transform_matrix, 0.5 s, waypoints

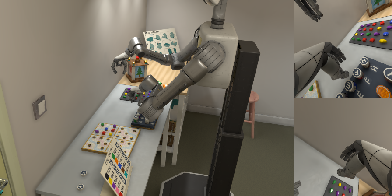R 639 -282 252, 0 0 -100, 100 0 0, 39, tips 14 23 134, 25 78 135, 7 78 136, -11 44 71. L 496 -179 91, 7 -4 -100, -87 49 -8, 40, tips 14 -22 135, 25 -79 136, 7 -79 136, -11 -43 71. Base. Camera 159 1407 990, 14 -87 -47, -98 -19 4
right matrix: 0.001 1.000 0.003 0.639 1.000 -0.001 0.002 -0.282 0.002 0.003 -1.000 0.252; gripper: 0.039; thumb: 0.014 0.023 0.134; index: 0.025 0.078 0.135; middle: 0.007 0.078 0.136; ring: -0.011 0.044 0.071
left matrix: -0.489 -0.869 0.073 0.496 -0.872 0.487 -0.042 -0.179 0.001 -0.084 -0.996 0.091; gripper: 0.040; thumb: 0.014 -0.022 0.135; index: 0.025 -0.079 0.136; middle: 0.007 -0.079 0.136; ring: -0.011 -0.043 0.071
base: 0.000 0.000 0.000

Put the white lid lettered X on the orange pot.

right matrix: 0.001 1.000 0.002 0.638 1.000 -0.001 0.002 -0.281 0.002 0.002 -1.000 0.252; middle: 0.007 0.079 0.136
left matrix: 0.036 -0.996 0.078 0.609 -0.999 -0.038 -0.015 -0.029 0.018 -0.077 -0.997 0.091; thumb: 0.014 -0.023 0.134; ring: -0.011 -0.044 0.071
